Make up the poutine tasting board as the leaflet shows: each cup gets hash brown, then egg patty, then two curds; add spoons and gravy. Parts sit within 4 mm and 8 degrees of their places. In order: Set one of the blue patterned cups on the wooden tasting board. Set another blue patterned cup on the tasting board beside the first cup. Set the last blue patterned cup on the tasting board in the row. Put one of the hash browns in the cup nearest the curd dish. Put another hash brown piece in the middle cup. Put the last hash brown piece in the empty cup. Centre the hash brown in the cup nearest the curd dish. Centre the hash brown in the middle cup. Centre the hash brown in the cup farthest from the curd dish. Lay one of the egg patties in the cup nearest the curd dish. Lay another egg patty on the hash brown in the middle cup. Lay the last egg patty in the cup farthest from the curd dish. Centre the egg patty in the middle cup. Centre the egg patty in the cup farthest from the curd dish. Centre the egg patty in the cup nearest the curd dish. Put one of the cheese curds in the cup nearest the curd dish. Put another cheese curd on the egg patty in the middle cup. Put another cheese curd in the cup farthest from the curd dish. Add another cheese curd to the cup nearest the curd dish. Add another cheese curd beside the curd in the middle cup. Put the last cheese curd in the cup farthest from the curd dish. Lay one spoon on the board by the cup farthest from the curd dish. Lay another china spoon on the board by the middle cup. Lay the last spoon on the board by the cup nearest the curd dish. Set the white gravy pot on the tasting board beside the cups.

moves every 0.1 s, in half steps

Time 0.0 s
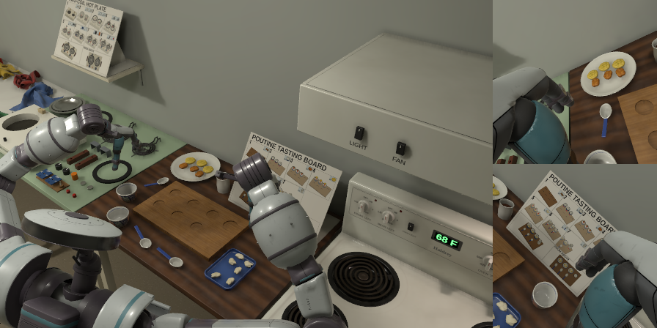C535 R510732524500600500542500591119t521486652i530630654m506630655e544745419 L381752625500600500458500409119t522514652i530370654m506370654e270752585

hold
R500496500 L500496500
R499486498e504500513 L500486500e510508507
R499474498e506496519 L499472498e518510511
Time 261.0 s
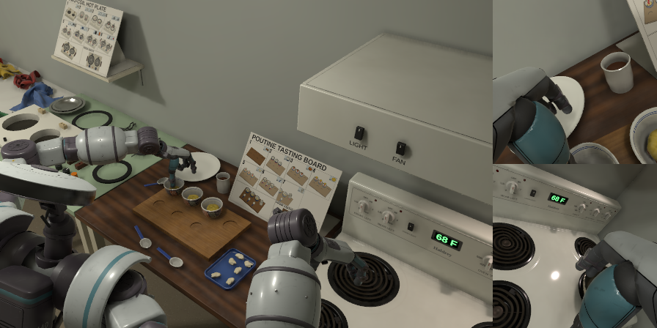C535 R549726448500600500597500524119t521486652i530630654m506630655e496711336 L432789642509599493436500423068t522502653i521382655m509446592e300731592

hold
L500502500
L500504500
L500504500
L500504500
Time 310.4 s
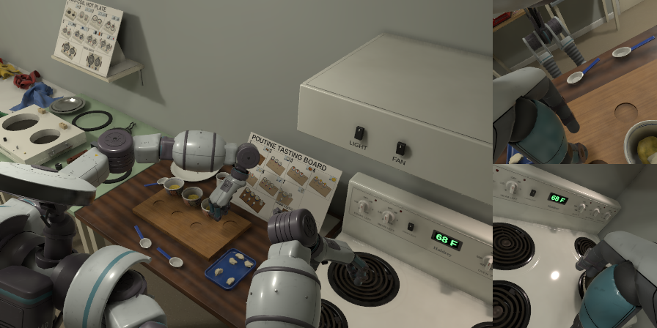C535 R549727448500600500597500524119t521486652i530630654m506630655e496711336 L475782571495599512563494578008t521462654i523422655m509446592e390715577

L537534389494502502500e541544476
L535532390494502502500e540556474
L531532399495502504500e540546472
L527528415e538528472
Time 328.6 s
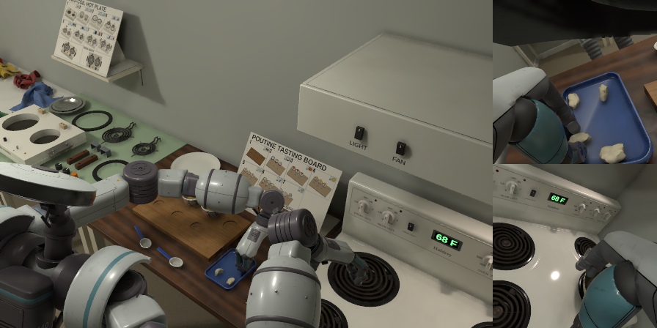C535 R549726448500600500597500524119t521486652i530630654m506630655e496711337 L495801531491599506547499588004t522459652i524425654m509445586e410735562

L500492500
L500492500t500503501i499497501m500500503
L500494500t500499501i500500501m500500507
Lt500499500i499500500m500500506
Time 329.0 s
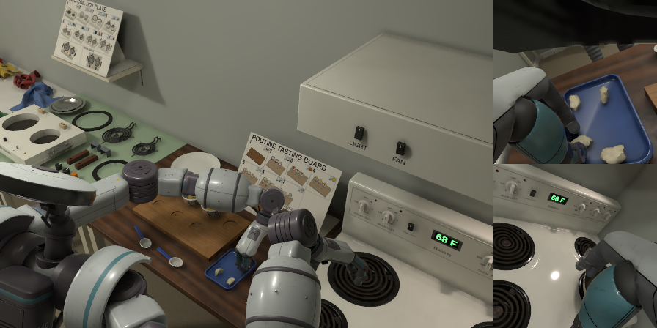C535 R549726448500600500597500524119t521486652i530630654m506630655e496711337 L495799531491599506547499588005t521460653i524424655m509446590e410734562

Lt500500501i500501500m500500504
Lt500499500i500501500
Lt500498500i500503500
L504500501t500498499i500501499
L507500502498498501500t500502500i500498500
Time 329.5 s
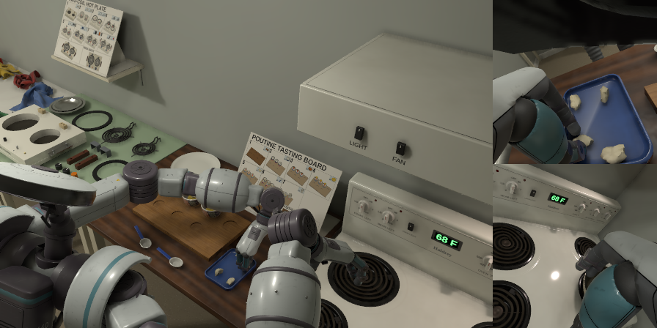C535 R549726448500600500597500524119t521486652i530630654m506630655e496711337 L496799531491599506547499588001t522458653i524426654m509446592e410734562

L506506500t499505500i499494500
L502512499
L500512500t500504500
L501510502t500502500
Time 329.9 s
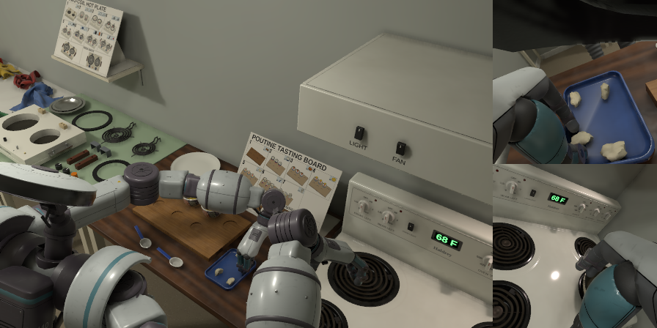C535 R549727448500600500597500524119t521486652i530630654m506630655e496711337 L497801531490599505546500589009t521463653i523421655m509446593e410736561

L500506500
L500504500
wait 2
Lt500497500i500502500
Lt500495500i500503500
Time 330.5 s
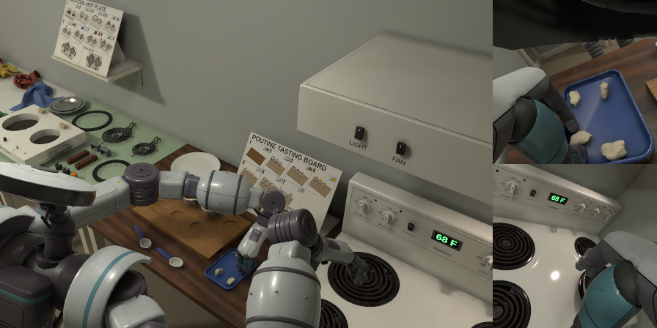C535 R549726448500600500597500524119t521486652i530630654m506630655e496711337 L497802531490599505546500589010t521464653i523421655m509446593e411736561

Li500504500
Lt500499500i500501500
Lt500498499i500503499m500500498
Lt500498499m500500496
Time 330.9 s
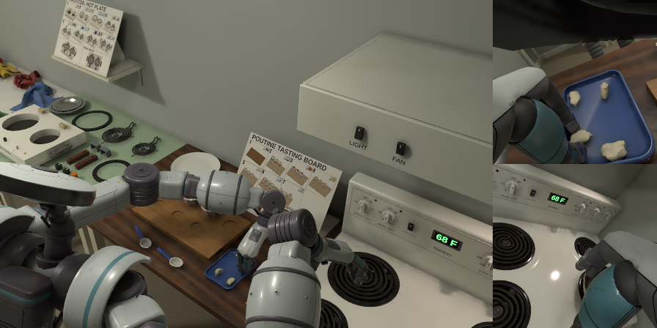C535 R549726448500600500597500524119t521486652i530630654m506630655e496711337 L496802531490599505546500589005t521460653i523423655m509446592e411736561

Lt500497499i500503499
Lm500500496
Lm500500497
Lm500500497
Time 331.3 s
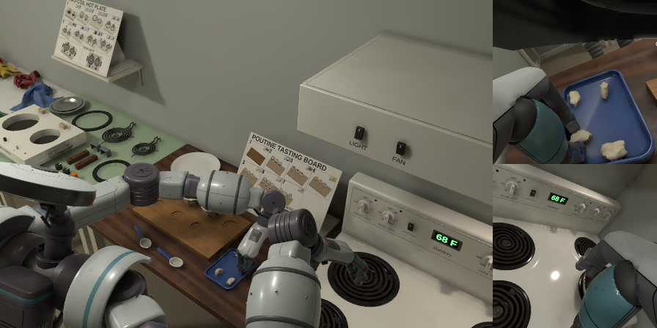C535 R549726448500600500597500524119t521486652i530630654m506630655e496711337 L497802531490599505546500589003t521459652i524424654m509445587e411736561

hold
hold
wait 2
L500500500
hold
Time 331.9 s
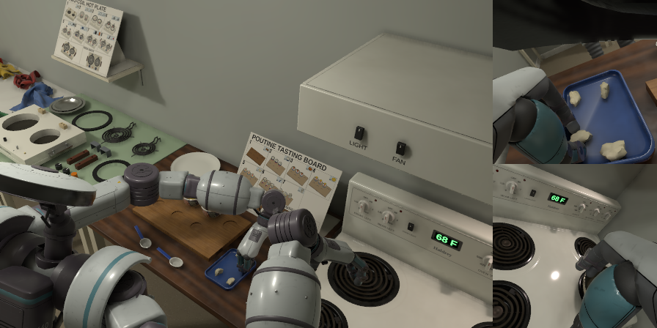C535 R549727448500600500597500524119t521486652i530630654m506630655e496711337 L496802531490599505546500589003t521459652i524424654m509446586e411736561

L501498502
L501496502i500502500
L500494500
L499494498
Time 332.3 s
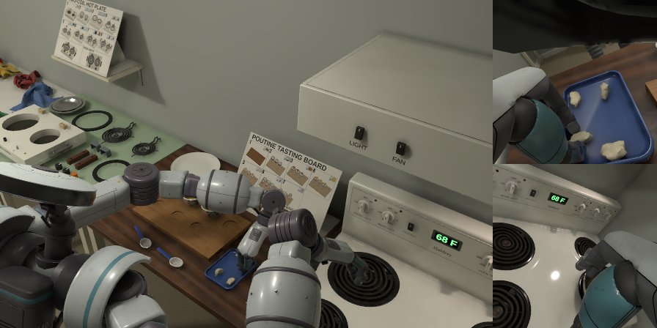C535 R549726448500600500597500524119t521486652i530630654m506630655e496711337 L497801531490599505546500589002t521458652i524425654m509446586e410736561

L500492500
L500492500
L500492500
hold
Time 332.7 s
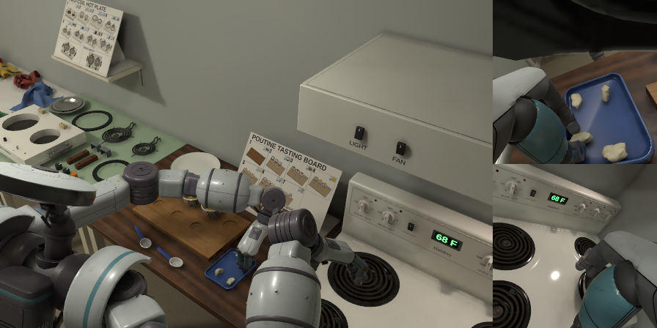C535 R549727448500600500597500524119t521486652i530630654m506630655e496711337 L497799531490599505546500589002t521458652i524425654m509446586e410735561

hold
hold
L500474500
L497448503e498468507
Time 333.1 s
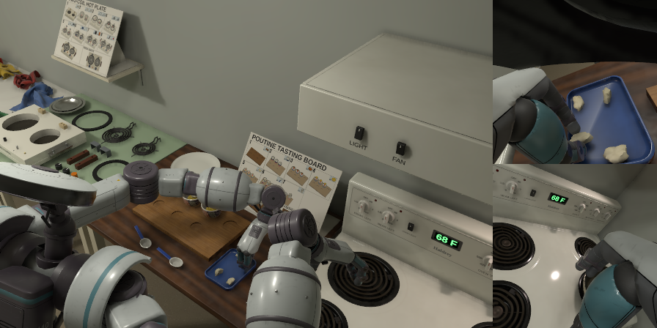C535 R549727448500600500597500524119t521486652i530630654m506630655e496711337 L497795531491599505546500589002t521458652i524425654m509446586e410734561

L485434521500502500500e487458518
L469438544e472462531
L449458575500504500500e451476546
L433476599500504500500e437484554
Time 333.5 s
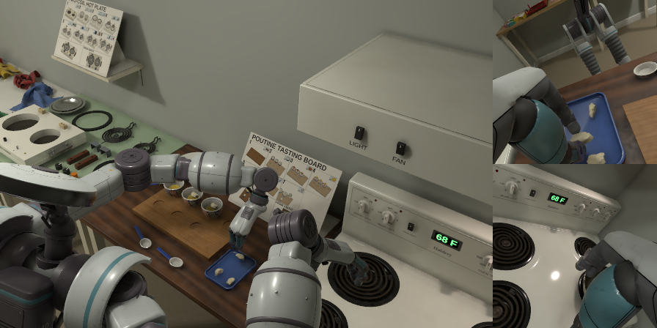C535 R549727448500600500597500524119t521486652i530630654m506630655e496711337 L488784543491599506548499587002t521458652i524425654m509446586e404726568

L424490610499506502500e426492553
L422492612499506502500e427490548
L424494610501506502500e429468543
L424496610501506502500e432458539
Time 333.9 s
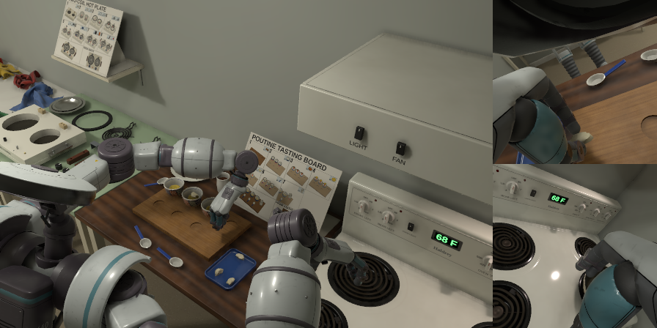C535 R549727448500600500597500524119t521486652i530630654m506630655e496711336 L472783566491599506552499585002t521458652i524425654m509446586e388723579

L424492610501506502500e435466534
L422494610501504502500e442464529
L422494612501504502500e445466524
L424494612502506501500e448478521
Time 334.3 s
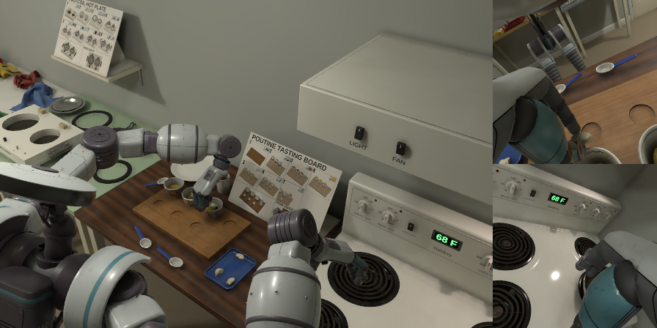C535 R549726448500600500597500524119t521486652i530630654m506630655e496711336 L455781590491599506555500584002t521458652i524425654m509446586e374715585

L424494610502506501500e447478518
L424494610502506501500e456468513
L424492610501506502500e461474509
L424492610501506502500e465486508
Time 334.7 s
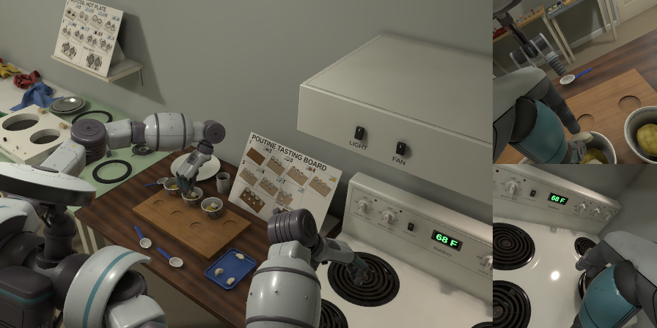C535 R549726448500600500597500524119t521486652i530630654m506630655e496711337 L438780613491599506558500581002t521458652i524425654m509446586e364710589

L428496604502506501500e471496508
L438496593e478492504
L453496568502504501500e490486501
L471496544e498486499
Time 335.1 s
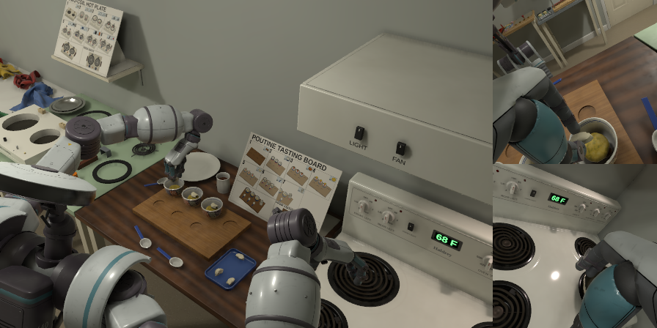C535 R549726448500600500597500524119t521486652i530630654m506630655e496711337 L426779631492599506561500579002t521458652i524425654m509446586e359709590

L487498520
hold
hold
hold
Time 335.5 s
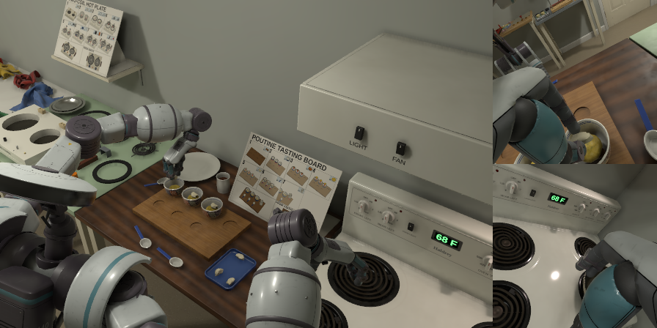C535 R549727448500600500597500524119t521486652i530630654m506630655e496711337 L425779632491599507561500579002t521458652i524425654m509446586e359708590

L502516501504494499500
L504530501507486496500
L504536499508484493500
L502532499507488494500
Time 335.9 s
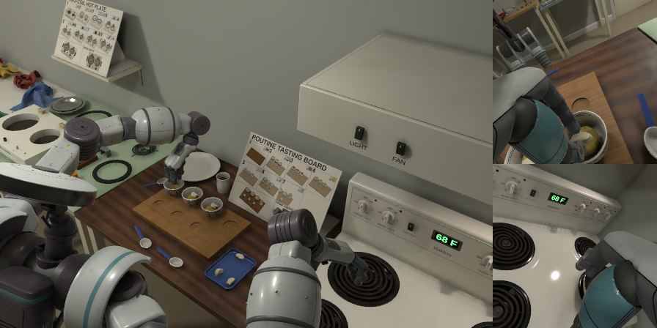C535 R549727448500600500597500524119t521486652i530630654m506630655e496711337 L426785633493599511554494584002t521458652i524425654m509446586e357710591

L500526500503492497500e494504502
L502520499e502504499
hold
L500506500
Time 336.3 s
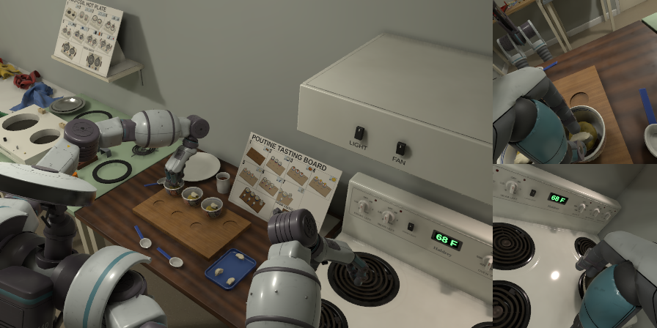C535 R549727448500600500597500524119t521486652i530630654m506630655e496711337 L426788633494599512551493585002t521458652i524425654m509446586e357711591

hold
hold
L499498498
L499498496499498498500
